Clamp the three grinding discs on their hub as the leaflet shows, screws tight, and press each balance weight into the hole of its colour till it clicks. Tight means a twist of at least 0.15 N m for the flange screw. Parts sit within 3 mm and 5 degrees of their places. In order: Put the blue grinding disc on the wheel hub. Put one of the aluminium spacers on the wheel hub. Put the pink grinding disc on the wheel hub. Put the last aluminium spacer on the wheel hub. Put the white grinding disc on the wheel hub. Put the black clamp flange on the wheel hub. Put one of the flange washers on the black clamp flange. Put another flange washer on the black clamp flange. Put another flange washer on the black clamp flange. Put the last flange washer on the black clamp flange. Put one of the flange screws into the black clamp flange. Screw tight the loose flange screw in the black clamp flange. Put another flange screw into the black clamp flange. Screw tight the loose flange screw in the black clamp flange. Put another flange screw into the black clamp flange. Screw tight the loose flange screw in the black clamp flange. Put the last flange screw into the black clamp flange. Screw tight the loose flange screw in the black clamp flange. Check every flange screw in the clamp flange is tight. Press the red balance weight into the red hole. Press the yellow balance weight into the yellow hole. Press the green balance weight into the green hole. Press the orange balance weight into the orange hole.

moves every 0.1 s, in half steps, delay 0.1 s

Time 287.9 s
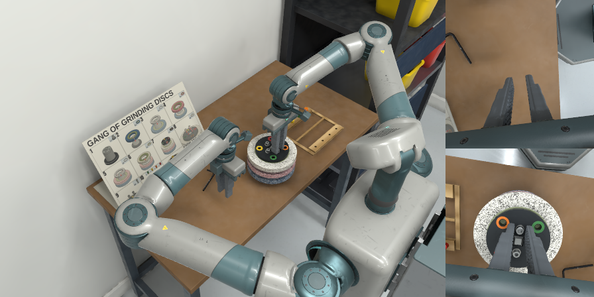C547 R541789518500600500437500422019e615706556 L495785469500600500572500430022e444727401

R501498498501360498500e496516504
R501498498500360500500
R499498497500360500500e494516504
R499498497500360500500
R501500498500360500500e496512503
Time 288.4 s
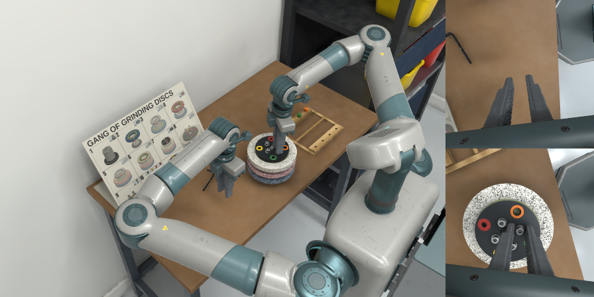C547 R541789517500600500537500407019e615710557 L495785469500600500572500430022e444727401

R501498498500360500500
R502498496500360500500
R502498496501360498500
R501498498501360498500e494516504
R499498497500360500500
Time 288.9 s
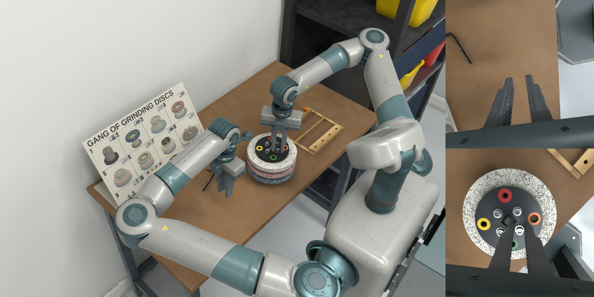C547 R541789517500600500599500486019e615713558 L495785469500600500572500430022e444727401

R499498497500360500500e496512503
R502498496500362500500
R501498498500362500500
R501500498500360500500e495514502
R499498497502360501500
